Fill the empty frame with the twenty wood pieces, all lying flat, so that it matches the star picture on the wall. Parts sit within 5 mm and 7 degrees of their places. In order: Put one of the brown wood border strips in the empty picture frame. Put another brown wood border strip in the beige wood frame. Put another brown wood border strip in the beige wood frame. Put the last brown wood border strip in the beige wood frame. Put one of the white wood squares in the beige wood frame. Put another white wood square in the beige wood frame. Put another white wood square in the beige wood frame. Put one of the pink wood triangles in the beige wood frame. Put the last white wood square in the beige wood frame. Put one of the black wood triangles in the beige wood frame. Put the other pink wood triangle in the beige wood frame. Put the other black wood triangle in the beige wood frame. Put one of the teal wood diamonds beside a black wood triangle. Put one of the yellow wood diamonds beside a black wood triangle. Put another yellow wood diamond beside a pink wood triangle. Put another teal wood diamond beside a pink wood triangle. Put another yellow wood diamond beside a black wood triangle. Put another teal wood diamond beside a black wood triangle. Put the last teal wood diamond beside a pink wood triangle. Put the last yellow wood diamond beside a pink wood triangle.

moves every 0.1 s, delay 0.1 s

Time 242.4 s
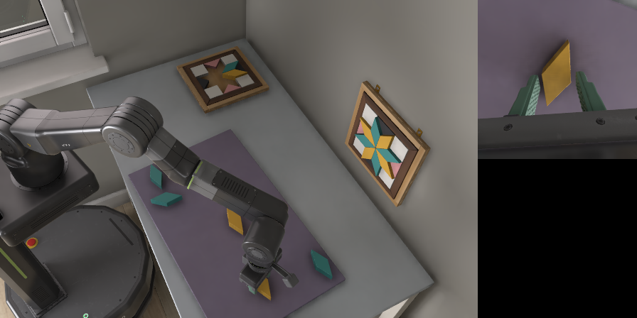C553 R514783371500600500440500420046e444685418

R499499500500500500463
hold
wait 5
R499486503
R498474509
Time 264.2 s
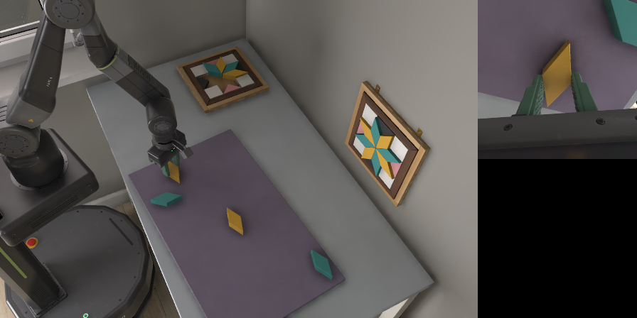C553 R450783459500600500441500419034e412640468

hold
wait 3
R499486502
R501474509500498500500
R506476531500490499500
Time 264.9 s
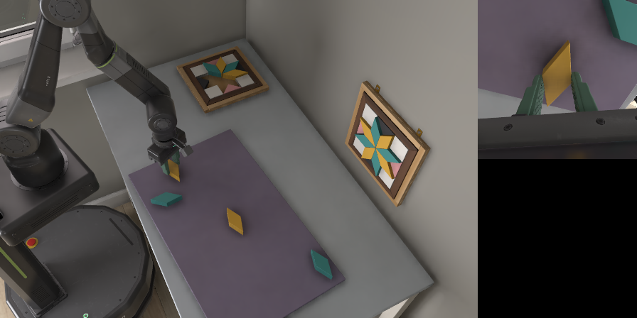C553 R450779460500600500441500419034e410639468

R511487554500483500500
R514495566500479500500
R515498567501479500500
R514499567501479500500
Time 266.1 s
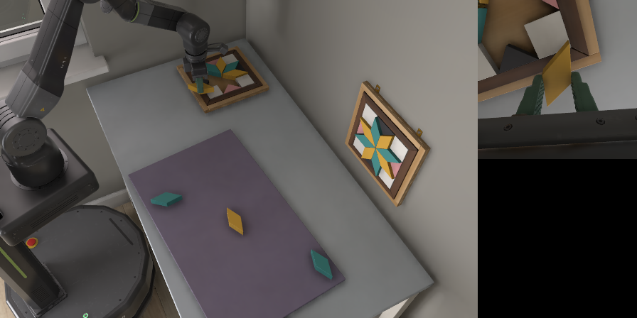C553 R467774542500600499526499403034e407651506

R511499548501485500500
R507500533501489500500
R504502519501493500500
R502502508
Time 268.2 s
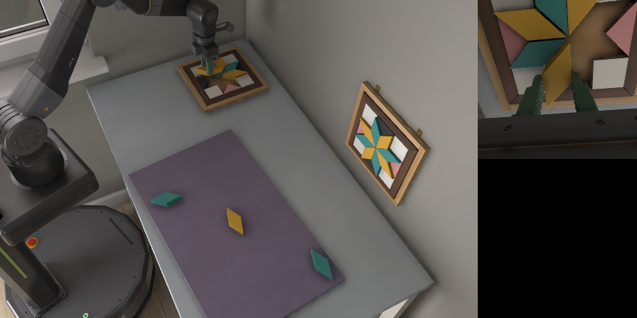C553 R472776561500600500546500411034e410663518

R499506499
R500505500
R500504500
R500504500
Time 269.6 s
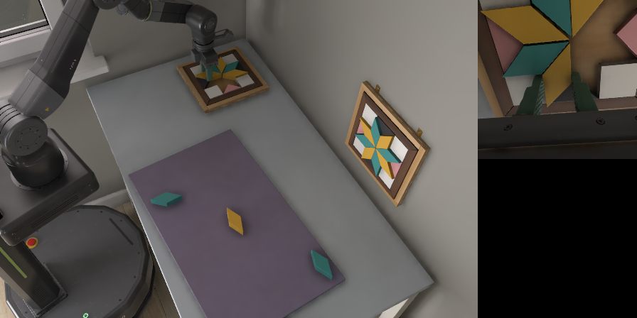C553 R471782562501600500545500411034e411666520

hold
hold
hold
hold
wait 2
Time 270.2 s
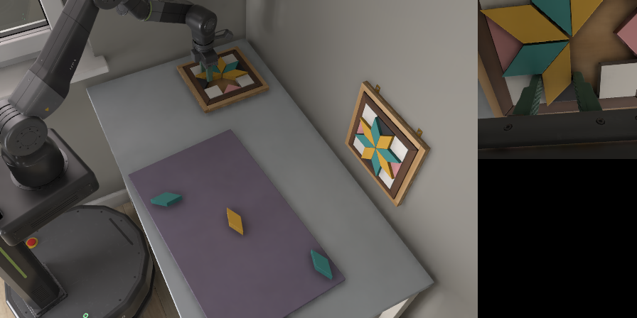C553 R471783561500600500545500411040e411666520

hold
R498488495
R497478487
R493480466500499500500
R489491445500499501506
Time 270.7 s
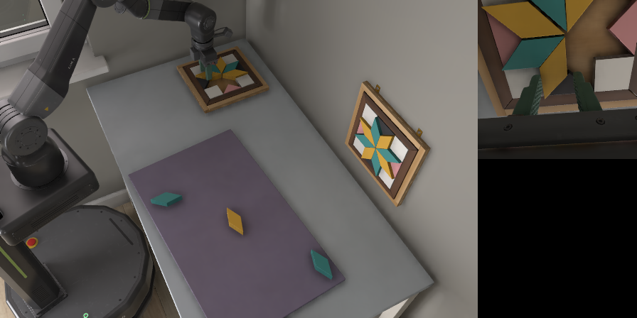C553 R470778559501600500545500411040e410662517

R487497435500499500500
R487499433500499500500
R486499434
R486499434499499500500
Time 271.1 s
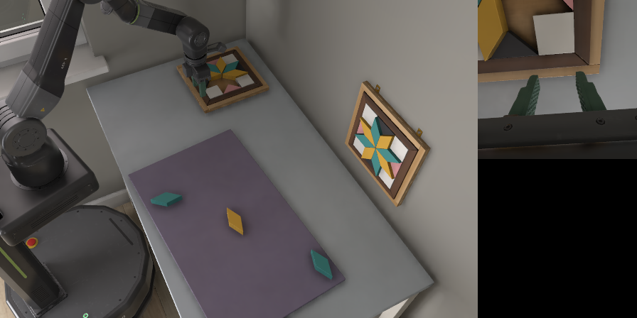C553 R466776533500600501547500412046e408650504

R486499434499498500500
R487500434
R487500435500499500500
R487499435
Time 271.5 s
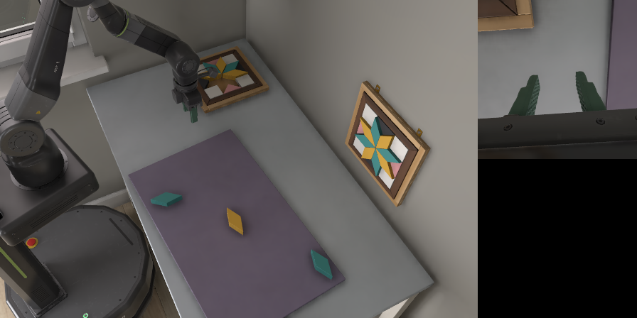C553 R460776504500600500549500413046e407643490

R486499434499499500500
R486499434499498500500
R487499435
R487500435499499500500
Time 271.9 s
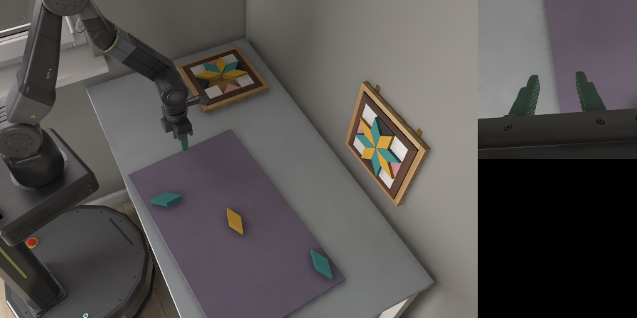C553 R455776476500600501550501414046e406638475

R487500434499499500500
R487500435499499500500
R488501443499499500500
R490503453499499500500
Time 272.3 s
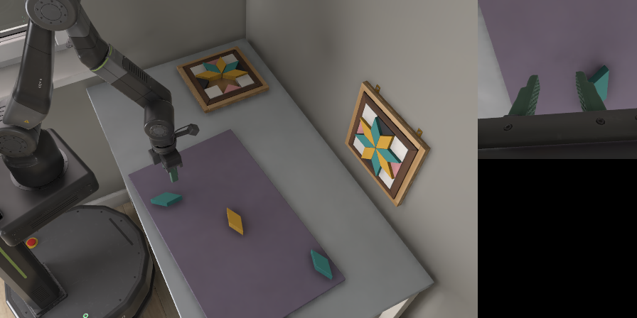C553 R450776448500600501552501414046e406636460

R494506469499499500500
R497508483
R499506493
hold
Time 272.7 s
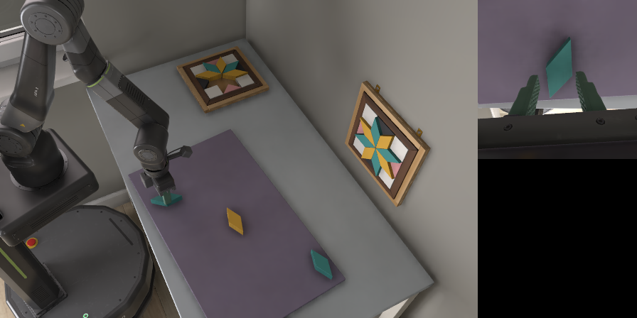C553 R447778433500600501553501415046e409637452

hold
hold
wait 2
R499500502
hold
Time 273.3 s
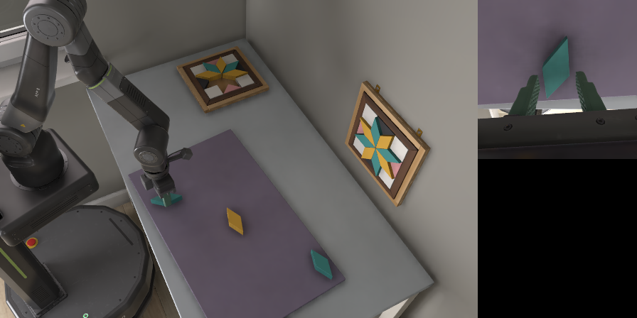C553 R447779432500600500553500415046e409638451

hold
hold
R500506501
R501512502500500500460
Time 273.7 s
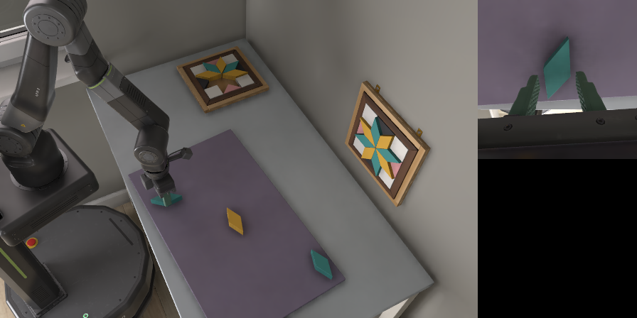C553 R447779433500600500553500415046e409638452

R500509502500500500460
R499502501500500500460
hold
R499500500500500500466
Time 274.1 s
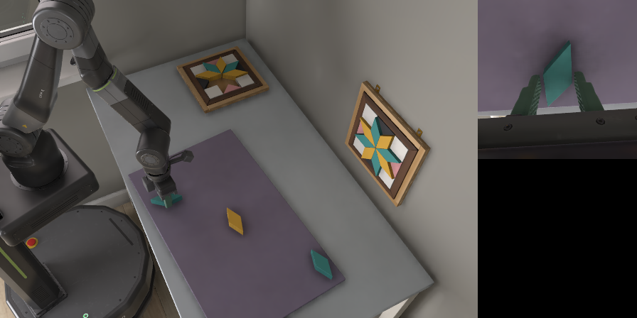C553 R447783433500600500553500415042e413640452

R500500500
hold
hold
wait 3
R499487502
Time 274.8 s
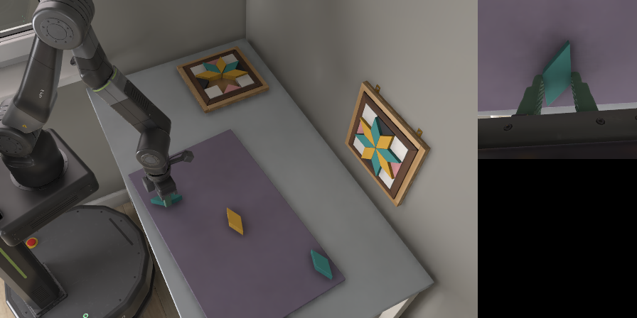C553 R447783433500600500553500415034e413640452

R500475507
R506476527500496499500
R512486548500492500500
R515494560500489500500
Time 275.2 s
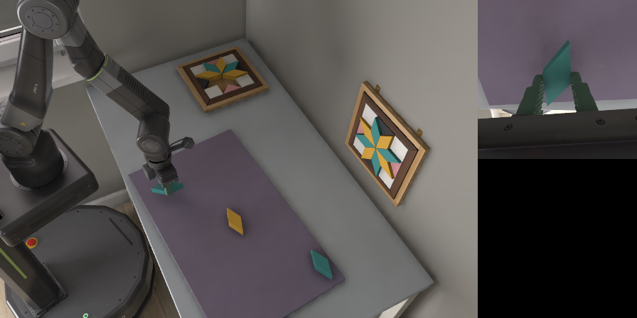C553 R449775441500600500556500417034e406636455

R515498562500489500500
R515499562500489500500
R514499562501490500500
R515500562501490500500
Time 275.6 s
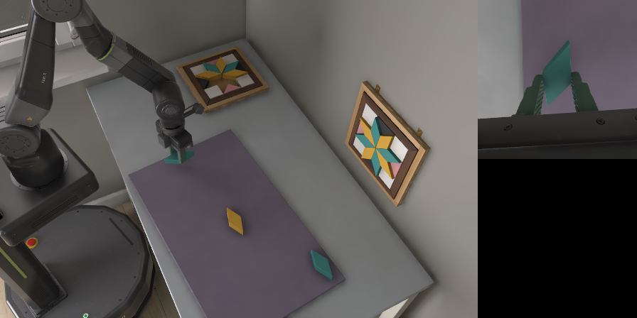C553 R456774468500600499569499427034e406637469

R515500562501489500500
R515500562501489500500
R515500562501490500500
R515500562501490500500
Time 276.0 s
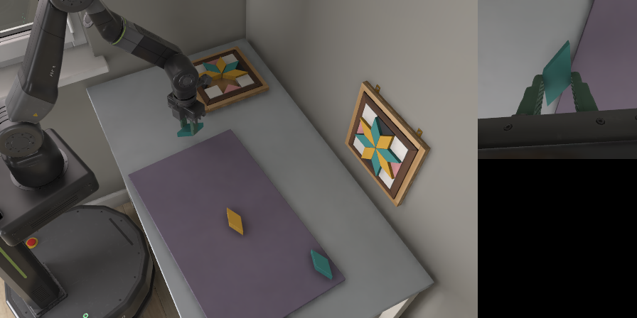C553 R462774495500600499579500439034e407640483

R515499562501489500500
R515499561501489500500
R515500561500490499500
R515500561500490499500
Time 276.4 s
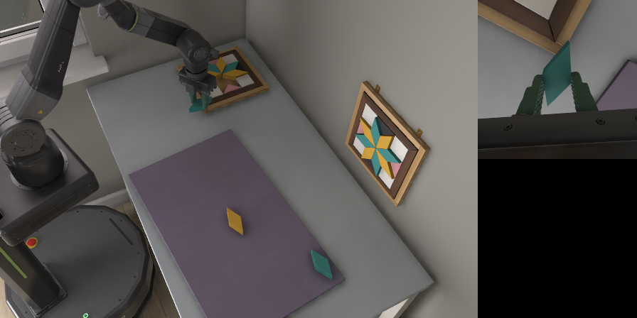C553 R469774522500600499588500452034e409647496

R514500560501489500500
R513499553501490500500
R511499544501493500500
R507501530501495500500
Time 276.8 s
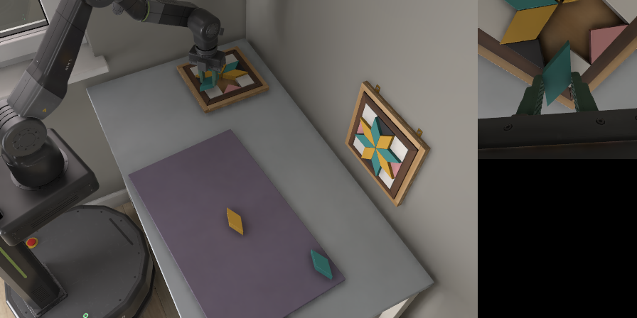C553 R475774546500600499594500466034e411656509

R504502518500497500500
R502501507
R500500501501499499500
hold
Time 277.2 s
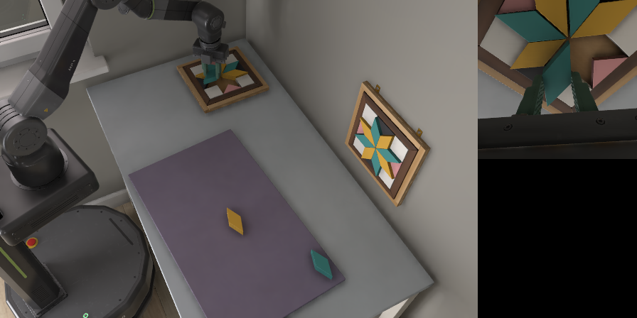C553 R476775554500600499595500470034e413662514

R499499499500500500500
R500499500
hold
hold
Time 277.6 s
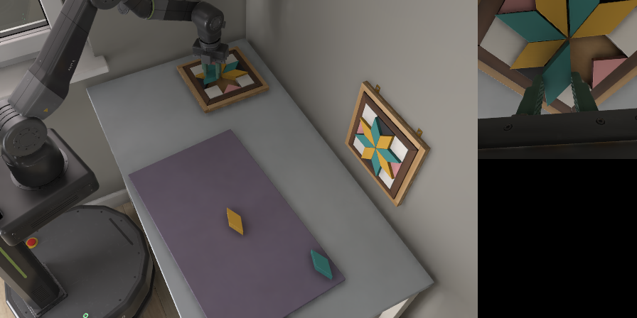C553 R476775554500600500595500470034e412661514

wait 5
R499499498
hold
hold
hold
R500503498
R500506497
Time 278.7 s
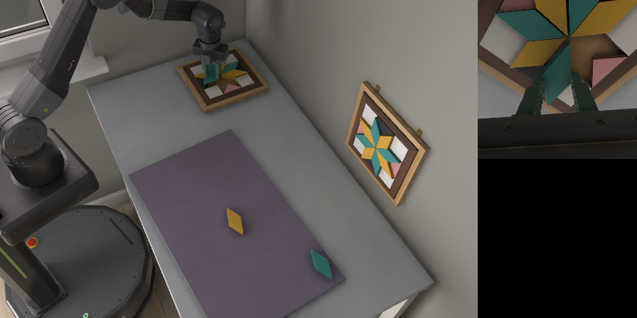C553 R476774553500600500595500470034e412661514

R500507498
R499505499
R500504501
R500504502
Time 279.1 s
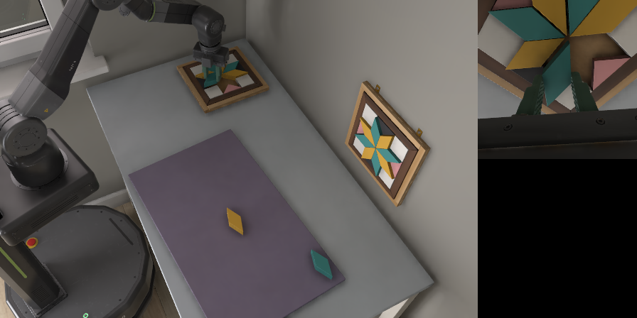C553 R476777552500600500595500470034e413662514

R500504501
R499505500
R498507498
R496509497
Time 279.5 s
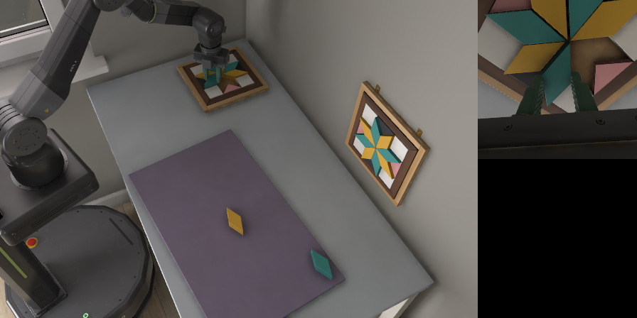C553 R477780553500600500595500470034e414664515

R497506498
hold
hold
hold
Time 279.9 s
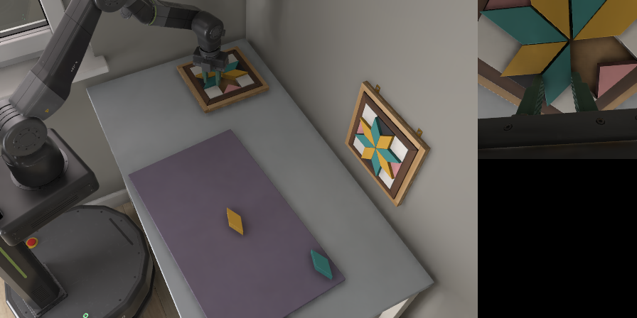C553 R476782553500600500595500470034e414665515

R499499499500500500510
R499499499500500500506
hold
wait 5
R501488496
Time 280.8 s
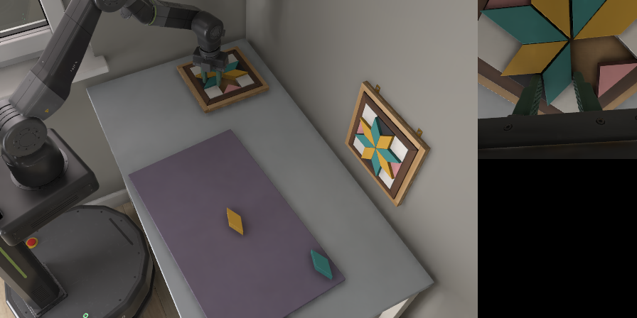C553 R476782553500600500595500470040e414665515

R504478488
R513481469500497500500
R522492451500495500506
R527498442500494500500
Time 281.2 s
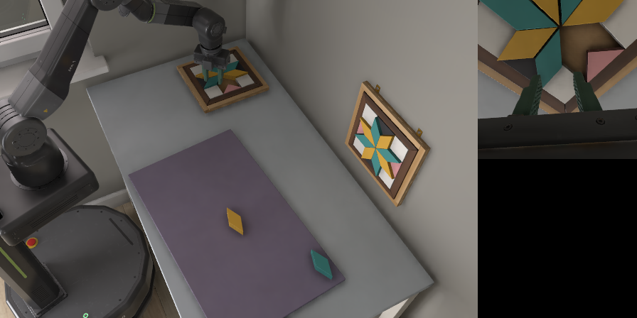C553 R479776546500600500596499472040e414660511

R528499440500494500500
R527499441500494500500
R527499441500494500500
R527499441500494500500
